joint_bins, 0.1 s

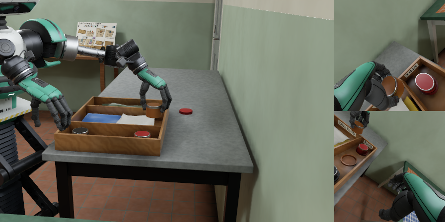R joints 104 74 -87 138 70 -69 50, 421 -160 990, 1 1 -100, 94 33 1, 63, tips 15 8 125, 21 86 126, 3 86 125, -12 86 122, -27 88 109. L joints 76 51 -62 110 47 -86 60, 563 189 960, 1 0 -100, -99 -16 -1, 50, tips 15 -13 124, 21 -78 125, 4 -78 126, -12 -71 121, -27 -74 110. Torso joints 226. Base. Camera 1070 -822 1325, -39 86 -32, 91 42 3

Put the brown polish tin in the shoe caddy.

128 128 128 128 128 128 128 168 128 128 128 128 128 128 128 128 128 128 128 128 128 128 128 128 124 127 134 126 121 135 92 128 128 128 128 128 128 128 128 128 128 128 128 128 128 128 128 128 128 128
